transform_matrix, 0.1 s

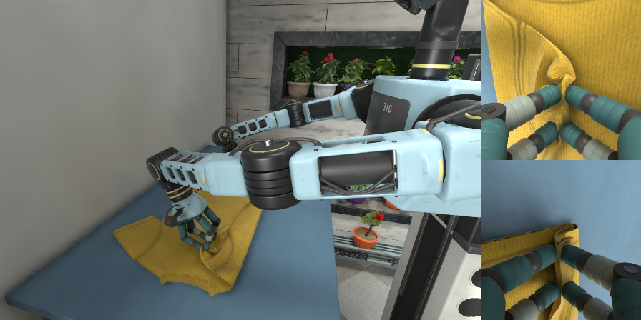R 396 -267 32, -60 8 -79, -79 10 61, 0, tips 18 -10 129, 19 7 129, -19 8 129, -19 -9 129. L 493 64 31, -44 5 -89, 89 -11 -45, 1, tips 18 10 128, 19 -7 128, -19 -8 129, -19 7 128. Base. Camera 341 578 459, 13 -92 -36, -99 -15 2
right matrix: -0.124 -0.787 -0.604 0.396 -0.992 0.098 0.076 -0.267 0.000 0.609 -0.793 0.032; gripper: 0.000; thumb: 0.018 -0.010 0.129; index: 0.019 0.007 0.129; middle: -0.019 0.008 0.129; ring: -0.019 -0.009 0.129
left matrix: 0.122 0.887 -0.445 0.493 0.993 -0.110 0.052 0.064 -0.003 -0.448 -0.894 0.031; gripper: 0.001; thumb: 0.018 0.010 0.128; index: 0.019 -0.007 0.128; middle: -0.019 -0.008 0.129; ring: -0.019 0.007 0.128
base: 0.000 0.000 0.000

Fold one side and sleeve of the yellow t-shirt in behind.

right matrix: -0.124 -0.796 -0.593 0.399 -0.992 0.097 0.078 -0.267 -0.005 0.598 -0.802 0.032; thumb: 0.019 0.008 0.120; index: 0.019 -0.021 0.112; middle: -0.019 -0.020 0.112; ring: -0.019 0.019 0.112
left matrix: 0.122 0.895 -0.429 0.497 0.993 -0.112 0.047 0.064 -0.006 -0.432 -0.902 0.031; gripper: 0.000; thumb: 0.018 -0.006 0.120; index: 0.019 0.018 0.112; middle: -0.019 0.018 0.112; ring: -0.019 -0.018 0.112
